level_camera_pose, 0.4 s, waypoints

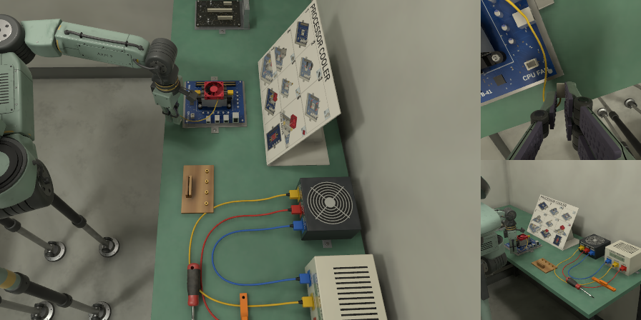R -173 896 647, 0 100 0, -33 0 -94, 9. Camera 1745, 3 87 48, 100 -3 0
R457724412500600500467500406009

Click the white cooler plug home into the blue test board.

R457730413500600500468500405007
